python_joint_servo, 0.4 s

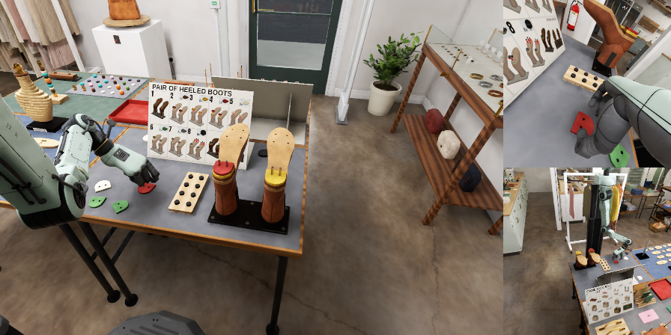R joints -36 6 86 -36 -107 126, 475 120 43, 18 -1 -98, -5 -100 0, 35, tips 20 18 135, 21 93 136, 8 52 90, -13 49 80. Torso joints 759. Base. Camera -103 -450 714, 73 21 -65, 29 -96 1
arm.servo_j([-0.625, 0.104, 1.493, -0.623, -1.864, 2.207])
arm.gripper.move(0.035)
arm.move_thumb(0.020, 0.018, 0.135)
arm.move_index(0.021, 0.093, 0.136)
arm.move_middle(0.008, 0.052, 0.090)
arm.move_ring(-0.013, 0.049, 0.080)
torso.move(0.759)
base.move(0.000, 0.000, 0.000)

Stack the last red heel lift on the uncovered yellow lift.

arm.servo_j([-0.625, 0.113, 1.407, -0.610, -1.800, 2.252])
arm.move_index(0.020, 0.093, 0.136)
